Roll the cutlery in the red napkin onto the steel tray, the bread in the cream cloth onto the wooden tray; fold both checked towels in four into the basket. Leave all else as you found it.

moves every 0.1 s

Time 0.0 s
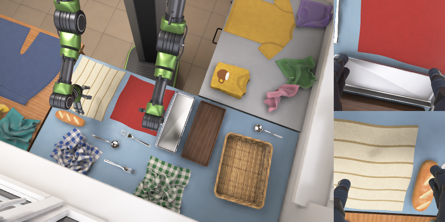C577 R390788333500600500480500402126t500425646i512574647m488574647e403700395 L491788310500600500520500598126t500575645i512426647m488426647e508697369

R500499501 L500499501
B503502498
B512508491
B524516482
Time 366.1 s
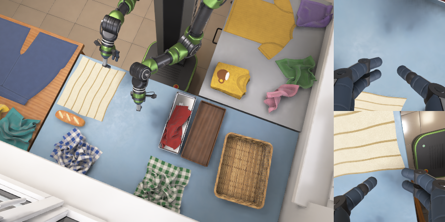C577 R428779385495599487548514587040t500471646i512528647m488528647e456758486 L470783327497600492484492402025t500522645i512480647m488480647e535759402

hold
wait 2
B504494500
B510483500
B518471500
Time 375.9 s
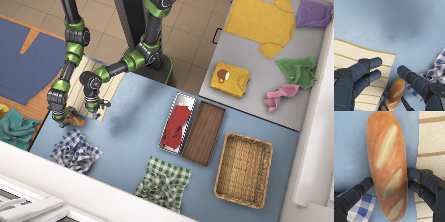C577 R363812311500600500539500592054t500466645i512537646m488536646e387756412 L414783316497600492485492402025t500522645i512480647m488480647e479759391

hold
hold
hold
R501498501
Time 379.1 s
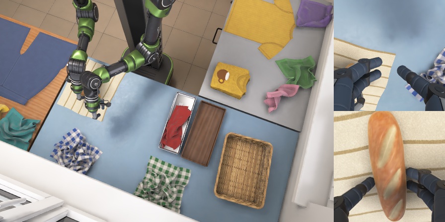C577 R384810351500600500539500592049t500468645i512535647m488534646e394762453 L414783316497600492485492402025t500522645i512480647m488480647e479759391

R502503503
R501502502
hold
hold
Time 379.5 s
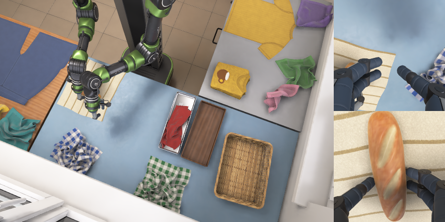C577 R384811351500600500539500592049t500468645i512535647m488534646e394762454 L414783316497600492485492402025t500522645i512480647m488480647e479759391

hold
Rt500505499i500495499m500496499
Rt500502500i500498500m500499500
Rt500499500i500501500m500501500
Rt500498500i500502500m500502500
Rt500498500i500502500m500502500
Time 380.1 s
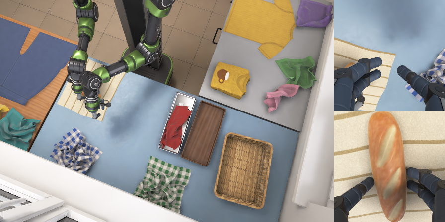C577 R384811351500600500539500592053t500466645i512536647m488536647e394762454 L414783316497600492485492402025t500522645i512480647m488480647e479759391

hold
Rt500495500i500504500m500504500
Rt500495500i500504500
hold
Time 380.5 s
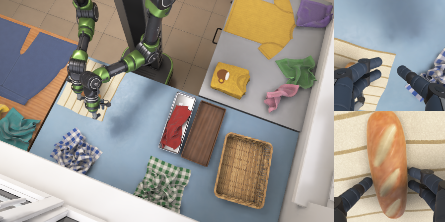C577 R384811351500600500539500592058t500463645i512539647m488538647e394762454 L414783316497600492485492402025t500522645i512480647m488480647e479759391

Ri500500499m500501500
Rt500496500i500502500m500503500
Rt500496500
Rm500502500
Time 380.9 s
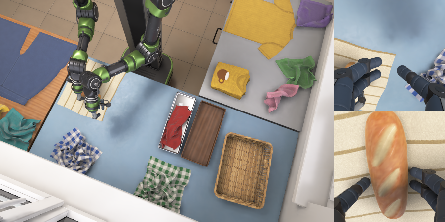C577 R384811351500600500539500592066t500458645i512541647m488541647e394762454 L414783316497600492485492402025t500522645i512480647m488480647e479759391

hold
Rt500496500i500503500m500504500
hold
Ri500503500m500503500
hold
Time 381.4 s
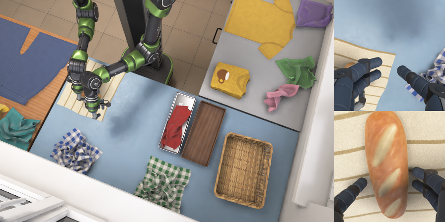C577 R384811351500600500539500592073t500454645i512544647m488545647e394762454 L414783316497600492485492402025t500522645i512480647m488480647e479759391

Rt500498500i500503500m500502500
R500495501i500502500
R500491501
R499484501
R499479501
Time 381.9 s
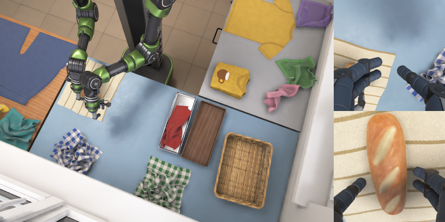C577 R384808352500600500539500592077t500452645i512546647m488546647e394762454 L414783316497600492485492402025t500522645i512480647m488480647e479759391

R499476501
R498475501t500501500m500499500 L500500501
R493478499t500504500i500497500m500497500 L499503500500501500500
R487483497500502500500t500503500 L497506499501502500500
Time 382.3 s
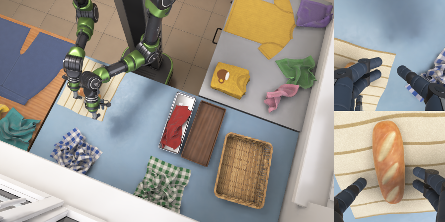C577 R383801351500600500539500592074t500454645i512546647m488545647e394762452 L414783316497600492484492402025t500522645i512480647m488480647e479759391

R478490493500503500500t500504500i500495500m500495500 L494511498502503499500
R471496490500505500500t500503500i500498500m500497500 L491515498502504499500
R466500488500506500500t500503500i500497500m500497500 L489518497502504499500
R464501487500506501500t500505500i500495500m500495500 L488519497503505499500
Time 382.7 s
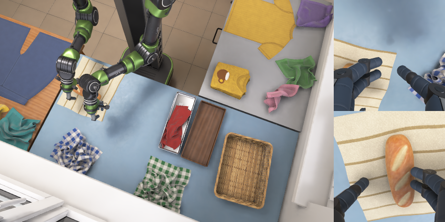C577 R374800348501600500544499590067t500458645i512542647m488542647e394762448 L411788315498600495480494402025t500522645i512480647m488480647e478759390

R464502488500506501500t500505500m500495500 L488520497503505499500
R464501487499506501500t500509500i500492500m500491500 L488520497503505499500
R464502487499506501500t500505500i500495500m500495500 L489520497503505499500
R464502487500506501500t500508500i500492500m500492500 L489519497502505499500
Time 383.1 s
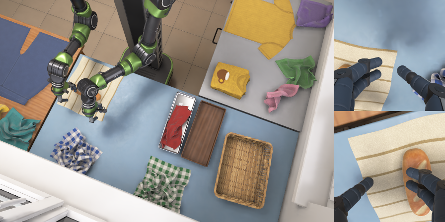C577 R362801344500600500550500587053t500465646i512535647m488534647e393762442 L407795314499600498475498403025t500522645i512480647m488480647e476758388

R466503488500506500500i500495500m500495500 L490519497502504499500
R469505489500505500500t500505500i500491500m500495500 L492519498501503500500
R473508490500505500500t500505500i500495500m500495500 L495519499501502500500
R477510491500504501500t500505500i500495500m500495500 L498518500
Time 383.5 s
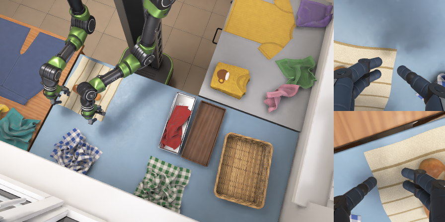C577 R353803340501600500555500584040t500471646i512528647m488528647e391762436 L405801313500600500472500404025t500522645i512480647m488480647e474757387

R479511491500504501500t500505500i500495500m500495500 L500518501
R480511491499503501500t500505500i500495500m500495500 L501518501
R483510492t500505500i500495500m500495500 L501515501
R487508494500502500500t500501500i500499500m500498500 L501512501
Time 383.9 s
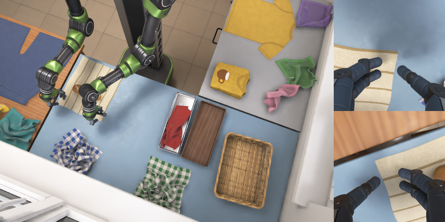C577 R346806337500600500557500582028t500477646i512522647m488523647e388761432 L405806313500600500471500404025t500522645i512480647m488480647e474757387

R492505497t500504499i500497499m500497499 L501507501
R496502499500501500500t500501500i500498500m500498500
Rt500504499i500497499
Rt500506498i500495499m500496499
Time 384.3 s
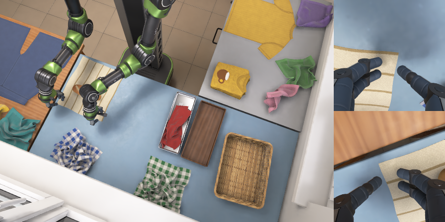C577 R345808337500600500558500581024t500480645i512520646m488521646e388761431 L405808313500600500471500404025t500522645i512480647m488480647e475757387

Rt500499500i500501500m500501500
Rt500498501i500501501m500499500
Rm500501501
R501501501 L501501500
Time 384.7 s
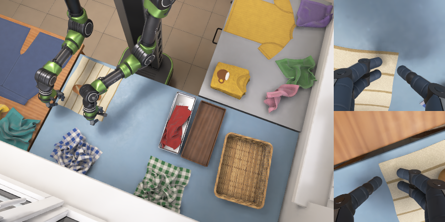C577 R345808337500600500558500581024t500479645i512521647m488520647e388761431 L405808313500600500471500404025t500522645i512480647m488480647e475757387

R501502501 L501503500
R501505500 L501505500
R500507500 L501507500
R500508500 L501508500
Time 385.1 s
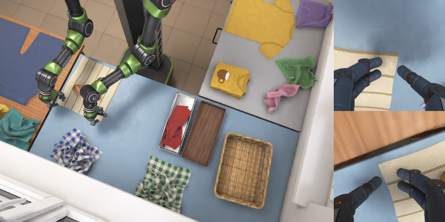C577 R345809337500600500558500581025t500479646i512521647m488520647e388761431 L405809313500600500471500404025t500522645i512480647m488480647e475757387

R500509500 L501509500
R500509501 L500509500
R500509501 L501509500
R500507501 L501507500
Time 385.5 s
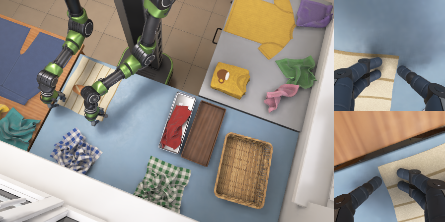C577 R344812337500600500558500581025t500479646i512521647m488520647e388761431 L405812313500600500471500404025t500522645i512480647m488480647e475757387

R501506501 L501506500
hold
R501502500
hold
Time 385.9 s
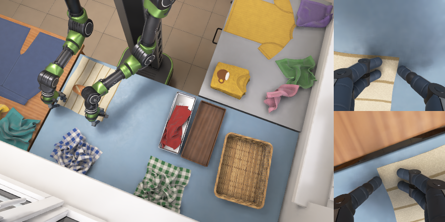C577 R345814337500600500558500581025t500479646i512521647m488520647e388761431 L405814313500600500471500404025t500522645i512480647m488480647e475757387

hold
Ri500499500
Lm500500499
hold
R500500501 L500501500i500500499
R500501501 L500502500
R501502501i500500499
hold
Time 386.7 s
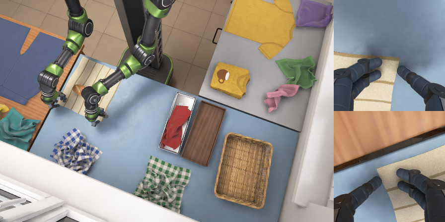C577 R345814337500600500558500581024t500479646i512520647m488520647e388761431 L405814313500600500471500404024t500521645i512480646m488480646e475757387

L501502501m500500501
Li500500501
Ri500500501
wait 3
Rt500503499i500498499m500498499 Lt500499500i500501500m500501500
R501502501t500507498i500495499m500495499 Lt500494498i500505499m500505499
Rt500510497i500492498m500492498 L501503501t500499500i500501500m500501500
R501502501t500514495i500489497m500489497 L501502502t500495499i500504499m500504499
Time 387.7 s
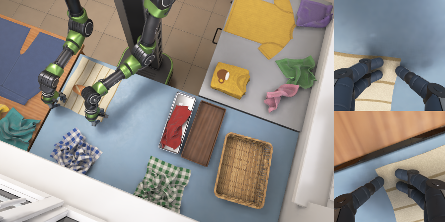C577 R345814337500600500558500581015t500484644i512516645m488517646e388761431 L405814313500600500471500404018t500518644i512483646m488483646e474757387

R501502501t500512495i500490497m500489497 Lt500500501i500500501m500500501
Rt500507498i500494499m500494499 Lt500496499i500503500m500503500
Rt500500501i500499500m500499500 L501502501t500491497i500507498m500507498
R500501501t500496503i500502502m500502502 Lt500487495i500510497m500510497
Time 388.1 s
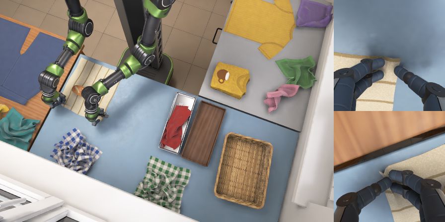C577 R345815337500600500558500581000t500495640i512508643m488508643e388761431 L405814313500600500471500404015t500516644i512484646m488484646e475757387

R500502501t500495503 Lt500492497i500507498m500507498
Ri500503502m500503502 L501502501t500498500i500502500m500503500
Rt500496502i500503502m500503502 Lt500503502i500499501m500499501
L501502501t500504503i500498502m500498502
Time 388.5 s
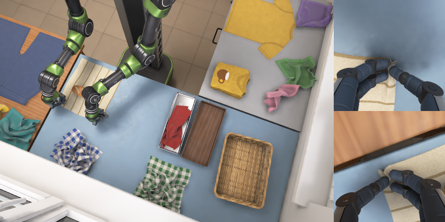C577 R345815337500600500558500581000t500491643i512509644m488509644e388761431 L405815313500600500471500404000t500508642i512491643m488492644e475757387

Rt500496502i500503502m500504502 Lt500504502i500497502m500497502
Lt500504502
Ri500503502 Li500497502
Lm500497502
R501503502t500497502 Lt500504502i500496502m500496502
Rt500495502i500505502m500504502 Lt500505502i500495502m500495502
R501502502t500494502i500506502m500506502 Lt500506502i500494502m500494502
Rt500493501i500507501 Lt500506502i500494502m500493502
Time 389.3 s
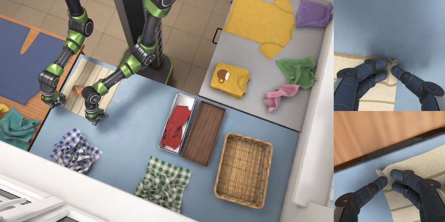C577 R345814337500600499558500581006t500488644i512511646m488511646e388761431 L405814313500600500471499404006t500512644i512489645m488489645e475757387

Rt500493501i500507501m500506501 Lt500507502i500493502m500493502
Rt500494501i500506501m500506501 L502503502t500507502i500493502m500493502
R501503502t500496502 Lt500505502i500494502
Rt500497501i500503501m500503501 L502503502t500504502i500495502
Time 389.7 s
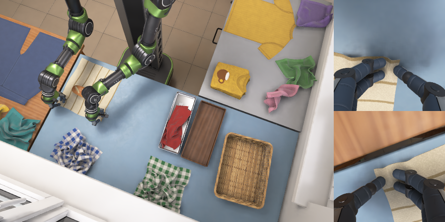C577 R345814337500600500558500581012t500485645i512514646m488514646e388761431 L405814313500600500471499404013t500515645i512486646m488486646e475757387

Rt500504499i500497500m500496500 L502503502t500499500i500499501m500500501
Rt500510496i500492498m500491498 Lt500494498i500504499m500505499
Rt500513494i500490496m500489496 Lt500489495i500508497m500509497
R501502501t500510496i500492497m500492497 Lt500491497i500506498m500507498
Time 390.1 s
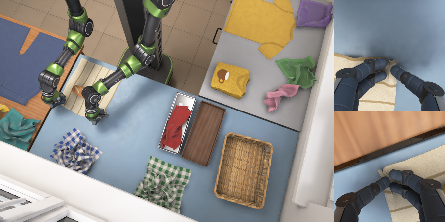C577 R345815337500600500558500581000t500493641i512508644m488507644e388761431 L405814313500600500471500404005t500511643i512489645m488489645e475758387

R501501501t500505499i500496499m500496499 L501501501t500492497i500507498m500507498
Rt500500501i500499501m500499501 Lt500496499i500504500m500504499
R501501502t500498502i500500501m500501501 L501501502t500498500i500502500m500502500
R501502502t500497502i500501501m500501501 L501502501t500501501i500500501m500500501
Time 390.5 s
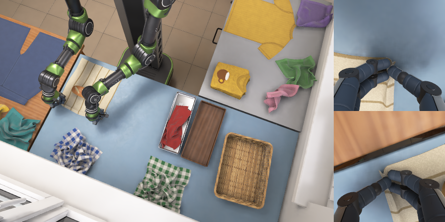C577 R345815337500600500558500581000t500495642i512506644m488505644e388761432 L405815313500600500471500404000t500506642i512493644m488493644e475758388

R501503501t500497502i500502502m500502502 L501503501t500502501i500499501m500499501
Rt500496502i500503502m500503502 Lt500502501i500498501m500498501
R501503501t500496502 Lt500503502i500497502
R501503501t500496502 Lm500497502
Rt500496502i500504502m500504502 Lt500503502
R501503502t500495502m500505502 L501503501t500504502i500496502m500496502
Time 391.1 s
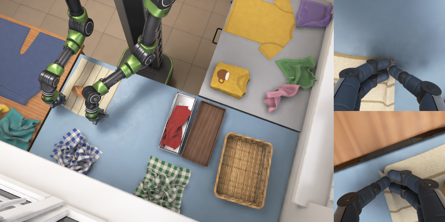C577 R345815337500600500558500581000t500493643i512506644m488505644e388761432 L405814313500600500471500404000t500507643i512493644m488493645e475757388

Rt500495503i500504503m500506503 L501503502t500505502i500496502m500496502
R501503502t500495503i500505502 Lt500505503i500496503
R502503503t500498501i500502501m500502501 L502503503t500501501i500498501m500498501
R502503503t500505498i500496499m500496499 Lt500495498i500503499m500503499
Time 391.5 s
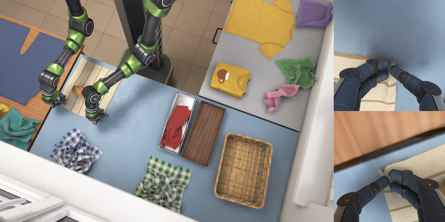C577 R345814337500600499558501581000t500491644i512508645m488508646e388761432 L405814314500600499471499404000t500509644i512492645m488492645e475758388

Rt500511495i500491497m500491497 Lt500488495i500508497m500509497
Rt500512494i500491496m500491496 Lt500489495
Ri500492497m500492497 L501502502t500490495i500507497m500508497
R501502502t500509496 L501502502t500490495i500508497m500508497
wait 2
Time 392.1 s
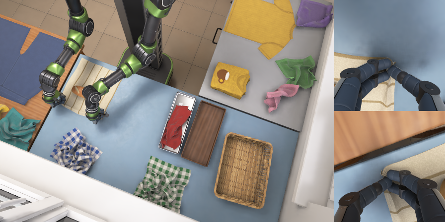C577 R345815338500600500558500581000t500496642i512505644m488503644e388761432 L405814314500600500471500404000t500506643i512494644m488494645e475758388

R501503501
Rm500493497
Lt500489495
L501503501
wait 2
R501501502 L501501502
R501499502 L501500502
R501496502 L501497502
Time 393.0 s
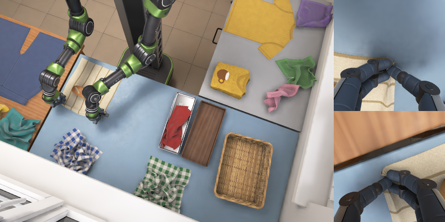C577 R346814338500600500558500581000t500496642i512505644m488503644e388761432 L405814314500600500471500404000t500506643i512494644m488494645e475758388

R500493503i500492497 L501494502
R500490503 L502490502
R501487504 L502487503m500509497
R501485504t500509496 L502485504
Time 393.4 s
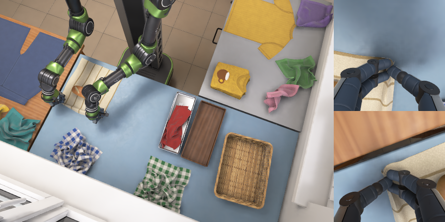C577 R345812338500600500558500581000t500496642i512504645m488503644e389761433 L406812315500600500471500404000t500506643i512494645m488494645e476758389

R501484505 L502485504
R501484505m500493497 L502484505i500508497m500509496
R501484505 L502484505
R501486504i500491496 L502486505
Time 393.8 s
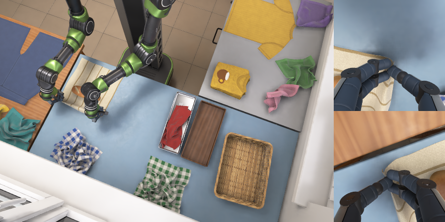C577 R346807340500600500558500581000t500496642i512505645m488503644e389761434 L406807316500600500471500404000t500506643i512494645m488494645e477758389

R501489504 L502489504
R501493503 Lt500488494
R501496502m500492497 L501496501
hold
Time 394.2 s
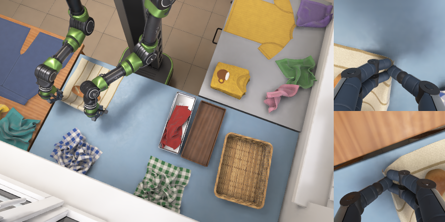C577 R346805341500600500558500581000t500496642i512504645m488503645e389761434 L406805317500600500471500404000t500506643i512494645m488494645e477758390

hold
R501499500
hold
Rt500510495
hold
R501498502 L501498502
R502496504499500501500 L502496505499500500500
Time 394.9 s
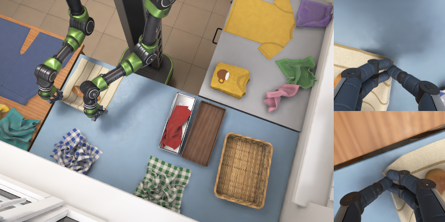C577 R346804341500600500558500581000t500496642i512504645m488502645e389761434 L406804317500600500471500404000t500506643i512494645m488494645e477758390

R503493508498500501500 L504493508498501501500
R504490512496500502500m500492496 L506490512497501501500
R505487515495501502500 L507488514496501502500
R506486515495501502500 L507486516495501502500
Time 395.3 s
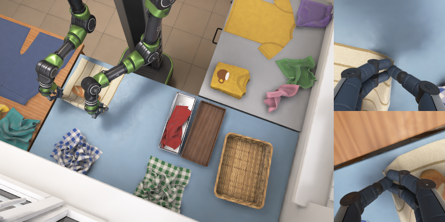C577 R347801344498600496558504581000t500496642i512504645m488502645e391762438 L408802320499600497470496405000t500506643i512494645m488494645e479759392

R506486516495501502500 L507487517495501502500
R506487517495500502500 L507487518494501502500
R507489518494500502500 L508489518494501502500
R507491520494500502500 L508491519494500502500
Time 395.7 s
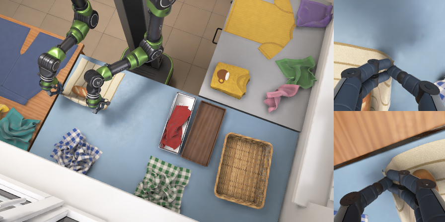C577 R349798349496599490558510581000t500496642i512504645m488502645e394762445 L410798325496599490470490405000t500506643i512494645m488494645e484761398

R508493521493500503500 L508492520494500502500
R508493521493500503500 L508494521493500503500
R508495521493500503500 L509495521493500503500
R508496521493500503500 L509497521493500503500
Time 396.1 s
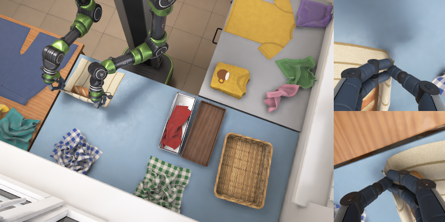C577 R351796354494598484558517580000t500496642i512504645m488502645e398762455 L412796331494599484470483406000t500506643i512494645m488494645e491762403

R508499521493500503500 L508499521493500503500
R508502520492500503500 L508502520492500503500
R508504520492500503500 L508504520492500503500
R508505520492500503500 L508505520492500503500
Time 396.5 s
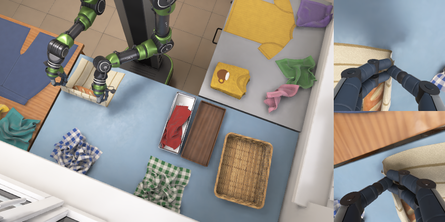C577 R353796360490597476557525578000t500497642i512504645m488502645e403760466 L414796337491597476471474408000t500506643i512494645m488494645e498762408

R508506520492500503500 L508506519492500503500
R507507518492500503500 L507507518492500503500
R506509517492500503500 L507509517492500503500
R505511515493500503500 L506511515493500503500
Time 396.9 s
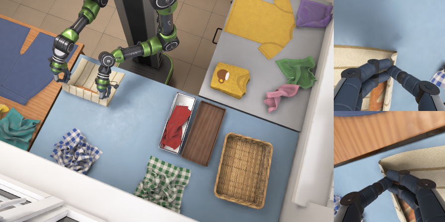C577 R355799366487593466556535575000t500497642i512504645m488502645e407757476 L416799343487593467472464411000t500506643i512494645m488494645e506762411

R505512514493500503500 L505512513493500502500
R505513513493500503500 L505513512493500502500
R505512512493500502500 L504512511493501503500
R505512510493500502500 L504512511494501503500
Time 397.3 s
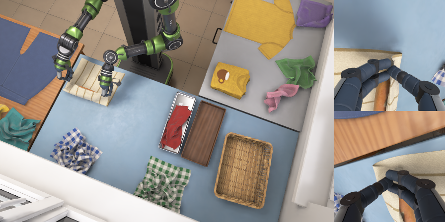C577 R356802370485591461555541573000t500497642i512503645m488502645e411754482 L418802346485591461473458413000t500506643i512494645m488494645e512761412

R504510508495500502500 L503510508495501502500
L502506506
L502503503498500501500
R500501501499500500500 L501501501
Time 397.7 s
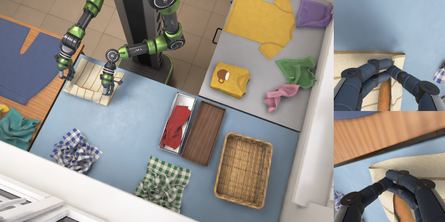C577 R357805371483589457555545571000t500497642i512503645m488502645e412752485 L418805348483589457473454416000t500506643i512494645m488494645e514761413

Rt500506498i500495498m500495498
Rt500499501i500500501m500499500
Rt500497502i500502501m500502501
hold
R501501501 L500501501
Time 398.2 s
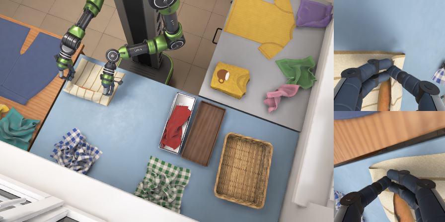C577 R357805371483588456555545570000t500494644i512505646m488504646e413752485 L418805348483588456473453416000t500506643i512494645m488494645e515761413

R501503501499500501500i500499500 L500502501499500500500
R501504502498500501500t500501500i500499500m500499500 L501504502498500501500
R501505502 L501505502497499501500
R501506503497500501500 L502506503497499501500
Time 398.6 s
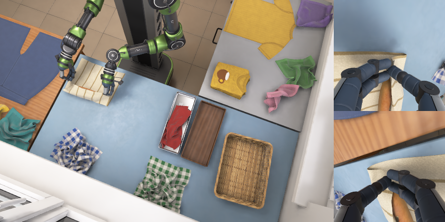C577 R357806372483587455554547570000t500495644i512505646m488504646e413752486 L418806348482587455474451417000t500506643i512494645m488494645e515760413

R501508504496500502500 L501508504496500501500
R501508504496500502500 L502508504496500501500
R502508504496499501500 L501508504496500501500
hold
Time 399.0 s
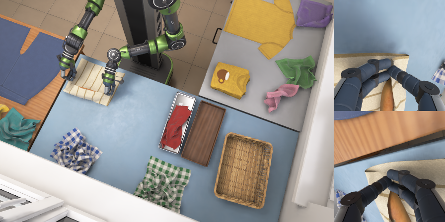C577 R358808373481585451553551568000t500495644i512505646m488504646e414751487 L419808349482585451475448419000t500506643i512494645m488494645e516760412

L501503501
hold
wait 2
L501501501
L501502501
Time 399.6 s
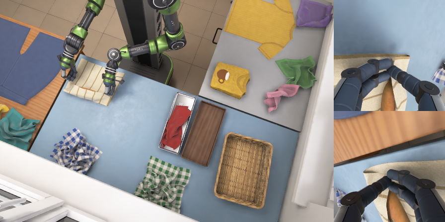C577 R358809373482585450553551568000t500495644i512505646m488504646e415750488 L419809349481585450475447419000t500506643i512494645m488494645e516760412

L501503502
L501504502
R500499501t500499500i500500499m500500499 L501504502t500492497i500505498m500506498
Rt500496501i500503500m500504500 Lt500501500i500499500m500499500
